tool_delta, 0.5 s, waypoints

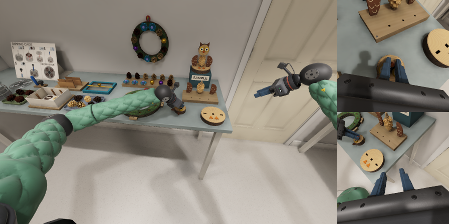R 470 399 581, -49 74 46, 69 0 73, 34. L 80 542 663, 52 73 44, 64 1 -77, 13. Base. Camera 586, 0 67 74, 100 0 0

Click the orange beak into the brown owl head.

R500501501 L500500500500498500515 B500500500
